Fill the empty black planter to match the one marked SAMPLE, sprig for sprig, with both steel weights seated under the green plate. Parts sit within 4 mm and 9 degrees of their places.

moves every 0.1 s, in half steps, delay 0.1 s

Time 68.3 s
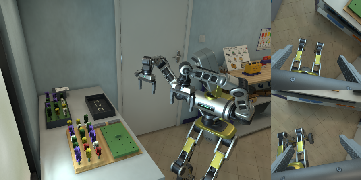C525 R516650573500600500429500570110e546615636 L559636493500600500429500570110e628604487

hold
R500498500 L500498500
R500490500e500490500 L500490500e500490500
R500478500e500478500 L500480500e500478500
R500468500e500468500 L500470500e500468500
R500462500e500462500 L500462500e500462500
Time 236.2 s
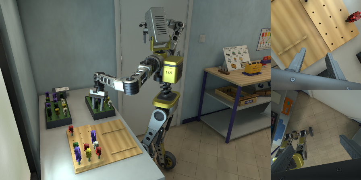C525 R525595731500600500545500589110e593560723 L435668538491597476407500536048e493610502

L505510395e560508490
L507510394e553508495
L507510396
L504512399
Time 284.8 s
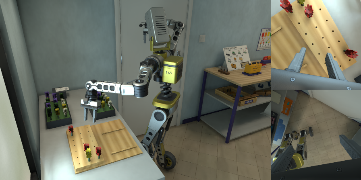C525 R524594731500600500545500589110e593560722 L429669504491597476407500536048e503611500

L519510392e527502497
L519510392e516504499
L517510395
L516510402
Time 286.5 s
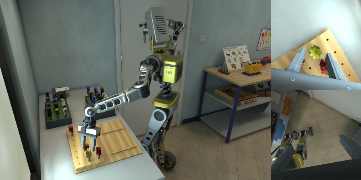C525 R524594731500600500545500589110e593560723 L434686462491597476407500536048e504614500

L497520497
hold
hold
L502498499500500500460
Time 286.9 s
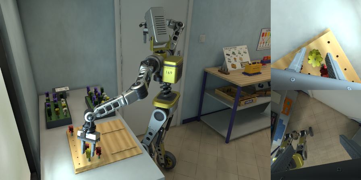C525 R524594731500600500545500589110e593560723 L433691461491597476407500536048e502615501

L502500499500500500460
L500500500500500500469
L500500500
L500490500
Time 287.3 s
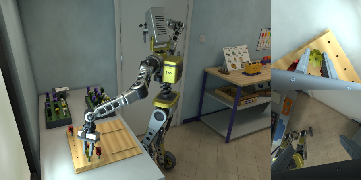C525 R525594731500600500545500589110e593560723 L434691461491597476407500536028e502615500

L500458500
L501426502
L499406504
L499402515
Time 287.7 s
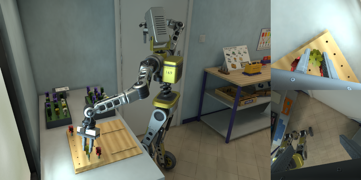C525 R524594731500600500545500589110e593560723 L434682461490597476407500536028e505614500

L496412544e518492498
L494430570e512498498
L493456591
L491480604
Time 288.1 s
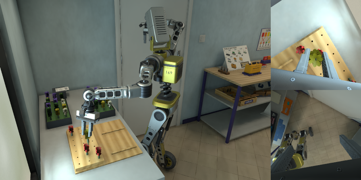C525 R525594731500600500545500589110e593560723 L433663470490596476407500536028e509612499

L490492609
L490494609
L491494611e475500502
L491494611e470504504
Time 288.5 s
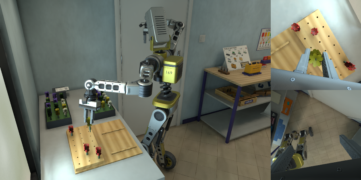C525 R524594731500600500545500589110e593560723 L431660493490596475407500536028e508611499

L490494609e460498505
L490492609e454492507
L492494608e445496512
L490492609e439494514
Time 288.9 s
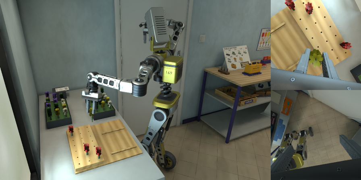C525 R525595731500600500545500589110e593560722 L430658517491596475407500536028e500610500

L490492609e431492521
L492494608
L492494608
L491494606
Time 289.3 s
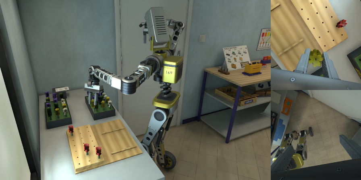C525 R525594731500600500545500589110e593560723 L428656541491596475407500536028e485609505

L490492607
L490492609
L490494609
L491494606e429480570
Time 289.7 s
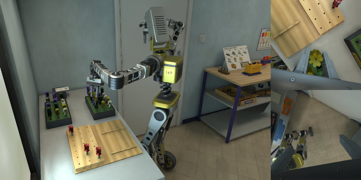C525 R524594731500600500545500589110e593560722 L426655565491596475407500536028e467606516

L491492606e432478580
L491490606e438488584
L491494606e444490591
L490494607
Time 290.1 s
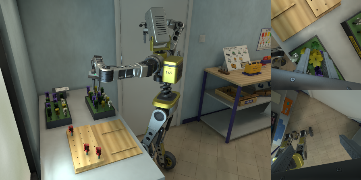C525 R525594731500600500545500589110e593560722 L424653589491596475407500536028e452603534

L492492608
L492492608
L490494607
L491494606e484488603
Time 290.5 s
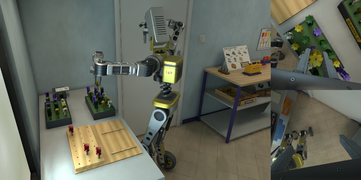C525 R525594731500600500545500589110e593560722 L423652613491596475407501536028e443601556

L492492608e495474603
L490494607e502478607
L491508604e509500607
L491528594e514514597
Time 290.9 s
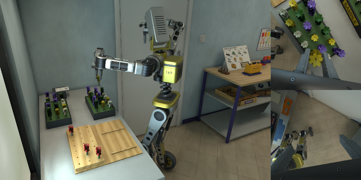C525 R525594731500600500545500589110e593560723 L421650637491596475407501536028e441597580

L493554566
L496572537
L497584516
L497586505
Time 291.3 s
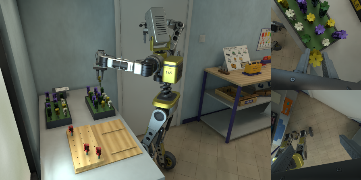C525 R525594731500600500545500589110e593560722 L420661652491596475407500536028e444603596

L500574500
L499554498
L499528498
hold
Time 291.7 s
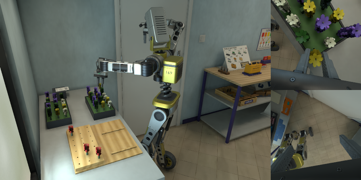C525 R524594731500600500545500589110e593560722 L420677653491597476407500536028e444612598

hold
hold
L499502498
L499508498
L499512498
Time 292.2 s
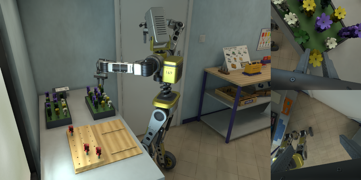C525 R525594731500600500545500589110e593560722 L420678652491597476407500536028e444612597

L499512498
L500510500e501500502
L500510500e501500502
L500510500e501502502
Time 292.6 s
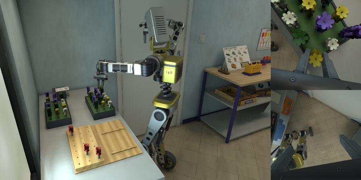C525 R524594731500600500545500589110e593560723 L420681652491597476407500536028e444613598

L500512500
L500512500
L500512500
L500512500
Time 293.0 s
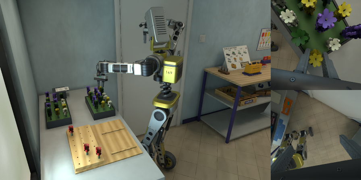C525 R525594731500600500545500589110e593560723 L420683652491597476407500536028e445614598

L500512500
L500508500
L500504500
hold
hold
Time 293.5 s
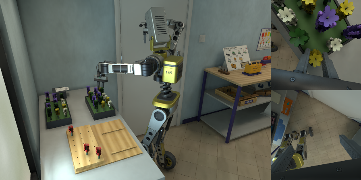C525 R525594731500600500545500589110e593560723 L420685652491597476407500536028e445615598

L500502500500500500516
hold
hold
hold
L500484500
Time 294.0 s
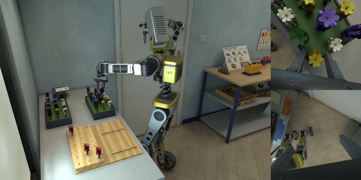C525 R524594731500600500545500589110e593560723 L420685652491597476407500536044e445616598

L500456500
L500430500
L500416500
L506410500e497450492
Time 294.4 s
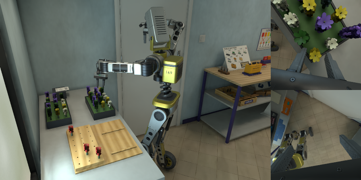C525 R524594731500600500545500589110e593560723 L420677652491597476407500536044e444611597

L518410502e500448494
L535420505500506500500e500458494
L558434508499514498500e502462493
L573446509499516498500e503468495
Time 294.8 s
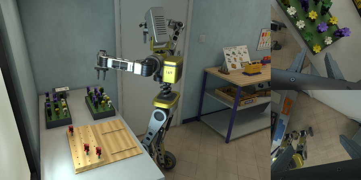C525 R525595731500600500545500589110e593560723 L424658653490597476407500538044e444601595

L580456511500516500500e506462500
L571464510500514500500e509460508
L555474507497510499500e511462507
L535484503499506498500e508472506
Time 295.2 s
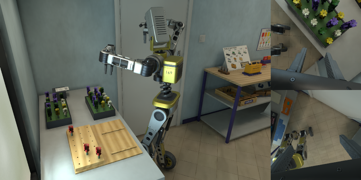C525 R525594731500600500545500589110e593560723 L440647655487597478413499549044e445593595

L516494503500504500500e503490503
hold
hold
hold
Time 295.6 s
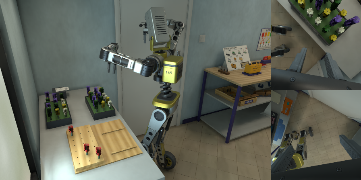C525 R524594731500600500545500589110e593560723 L445645655486597478415500552044e446589596

hold
hold
hold
hold
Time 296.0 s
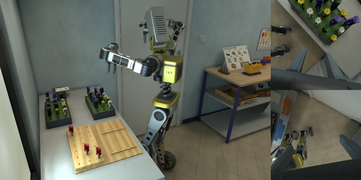C525 R525594731500600500545500589110e593560723 L445645655486597478415500552044e446589596

hold
hold
hold
hold
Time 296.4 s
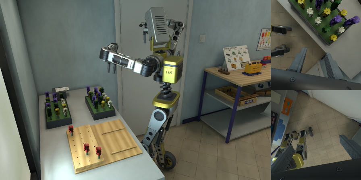C525 R525594731500600500545500589110e593560723 L445645655486597478415500552044e446589596

done
